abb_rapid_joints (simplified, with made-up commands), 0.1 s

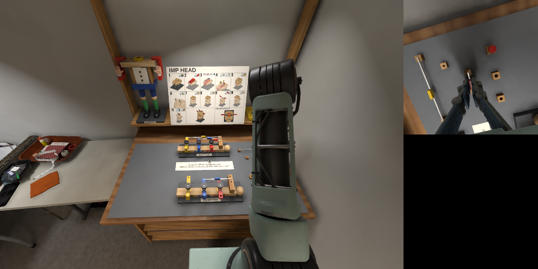R joints 2 49 -29 97 33 43 42, 503 -207 915, -1 0 -100, -100 0 1, 7. Torso joints 446. Base. Camera 3 133 1588, 73 -2 -68, -2 -100 0
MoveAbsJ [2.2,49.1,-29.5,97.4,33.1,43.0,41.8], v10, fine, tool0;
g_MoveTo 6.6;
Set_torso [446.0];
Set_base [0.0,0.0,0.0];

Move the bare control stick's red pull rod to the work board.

MoveAbsJ [2.4,49.4,-29.3,97.4,33.2,42.7,41.6], v30, fine, tool0;
g_MoveTo 0.0;
